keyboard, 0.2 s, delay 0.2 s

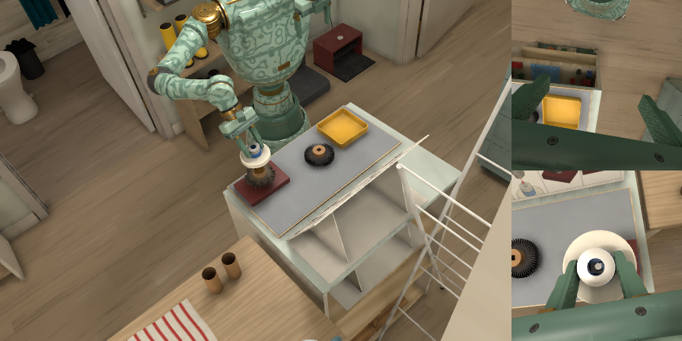R -166 1022 951, 34 86 -38, -75 0 -66, 43. L 61 926 1414, 0 100 0, 85 0 53, 110. Base. Camera 2113, -12 76 64, 99 15 0

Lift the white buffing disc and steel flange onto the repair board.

R> d24 r16 s5 x10
